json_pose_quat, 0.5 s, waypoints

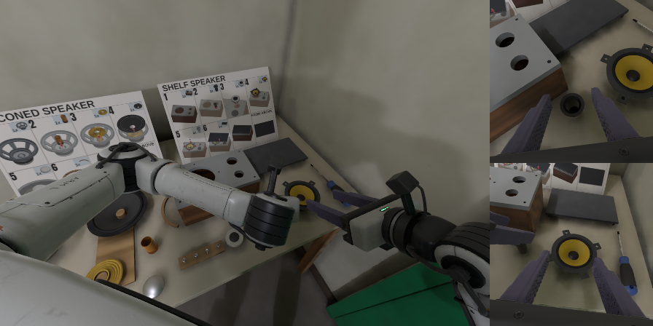R 453 -81 139, 59 49 -64, 64 -76 0, 68. L 442 71 89, 62 15 -77, 23 -97 0, 63. Base. Head 18 46. Camera 147 25 536, 66 22 -72, 31 -95 0
{"right": {"position": [0.453, -0.081, 0.139], "rotation": [0.144, -0.851, -0.311, -0.398], "gripper": 0.068}, "left": {"position": [0.442, 0.071, 0.089], "rotation": [0.039, -0.934, -0.107, -0.338], "gripper": 0.063}, "base": [0.000, 0.000, 0.000], "head": [0.318, 0.801]}

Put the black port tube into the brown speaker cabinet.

{"right": {"position": [0.453, -0.081, 0.138]}, "left": {"position": [0.448, 0.074, 0.068], "rotation": [0.037, -0.936, -0.106, -0.333]}, "head": [0.317, 0.801]}
